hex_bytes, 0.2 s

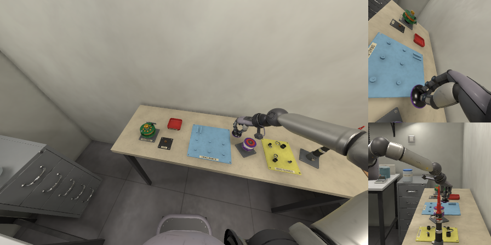R 278 510 387, 0 100 1, -63 -1 78, 3, tips 12 30 104, 20 46 105, 5 46 105, -8 36 47. Base. Camera 621, 0 75 66, 100 0 0

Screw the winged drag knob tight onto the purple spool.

7D17097B37FF7FE653FFF800800800800800800800800800800800800800800800
